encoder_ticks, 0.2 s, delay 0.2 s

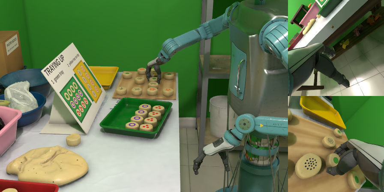R joints 30 66 -43 115 24 -84 95, 449 -421 810, 0 0 -100, 64 -77 0, 49, tips 16 12 125, 21 76 126, 4 76 126. L joints -31 28 -14 129 -9 -52 36, 275 240 695, 0 0 -100, -100 0 0, 96, tips 15 12 123, 21 -106 124, 4 -106 125. Torso joints 277. Base. Camera 560 1309 1449, -3 -92 -39, -100 4 -1
2390,2804,1555,3361,2322,1090,3127,49,16,12,125,21,76,126,4,76,126,1701,2367,1892,3517,1947,1459,2455,96,15,12,123,21,-106,124,4,-106,125,277,0,0,2048

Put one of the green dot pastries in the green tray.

2403,2818,1569,3387,2347,1066,3118,31,15,24,123,21,70,124,4,73,124,1700,2367,1892,3517,1947,1459,2455,96,15,12,123,21,-106,124,4,-106,125,277,0,0,2048
